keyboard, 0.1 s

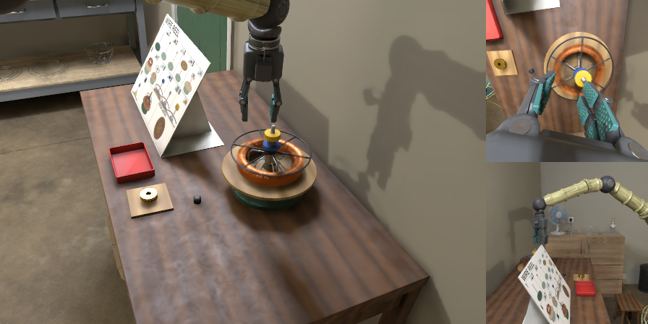R 55 462 813, 0 100 1, 100 0 0, 52. Camera 697, 2 60 80, 100 -4 0

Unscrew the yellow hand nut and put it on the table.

> d10 f4 w4 e1
